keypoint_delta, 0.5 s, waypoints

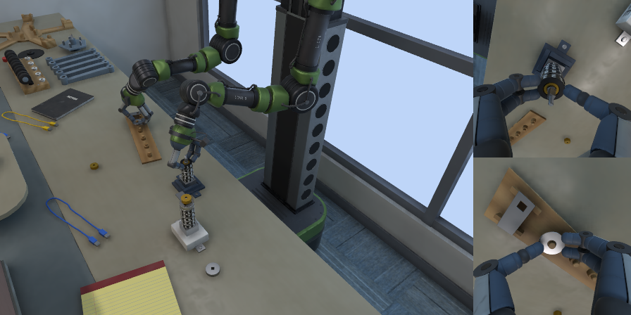R -382 831 1240, 0 100 0, 95 0 -32, 24, tips 0 -20 128, 12 21 130, -12 20 130. L -148 757 895, 1 100 2, -51 2 -86, 30, tips 0 24 129, 12 -23 130, -12 -23 131. Base. Camera 848, 1 63 78, 100 -1 0

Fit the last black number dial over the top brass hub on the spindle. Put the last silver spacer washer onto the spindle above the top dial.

R500501500504500499496500502t500502500i500498500m500499499 L500500500497500496502500504t500503500i500498500m500498500 B500500500
